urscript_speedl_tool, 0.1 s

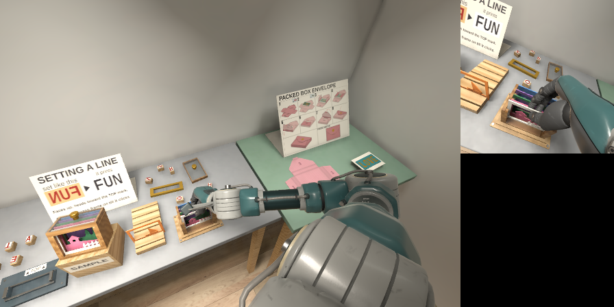R -113 649 359, -31 95 -8, -36 -4 93, 1, tips 15 39 125, 24 55 126, 7 55 125, -10 42 56, -22 41 51. Base. Camera 775, 0 72 70, 100 0 0

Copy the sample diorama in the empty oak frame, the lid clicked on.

speedl(in_tool([-0.004, -0.003, 0.015, 0.00, 0.00, 0.00]), a=5)
rq_move(243)
set_thumb([0.000, -0.015, -0.001])
set_index([0.001, 0.022, 0.001])
set_middle([0.000, 0.016, -0.002])
set_ring([0.000, 0.000, 0.000])
set_little([0.000, 0.000, 0.000])
set_base([0.000, 0.000, 0.00])
